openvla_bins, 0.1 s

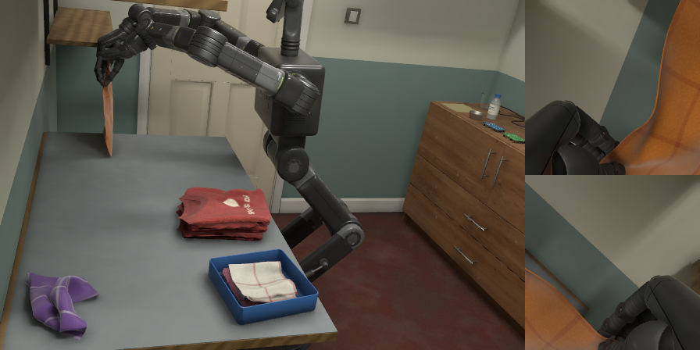R -573 -405 2040, -20 93 31, -86 -2 -51, 0, tips 14 42 125, 23 51 126, 3 49 126, -12 47 121, -26 49 109. L -522 -309 1843, -29 95 7, 95 30 -11, 0, tips 14 -45 124, 23 -54 127, 4 -52 126, -12 -47 121, -27 -49 109. Base. Camera 784, 13 -91 -40

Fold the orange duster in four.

125 124 126 128 128 128 1 128 128 128 128 128 128 128 128 128 128 128 128 128 128 128 125 124 126 128 128 128 0 128 128 128 128 128 128 128 128 128 128 128 128 128 128 128 128 128 128
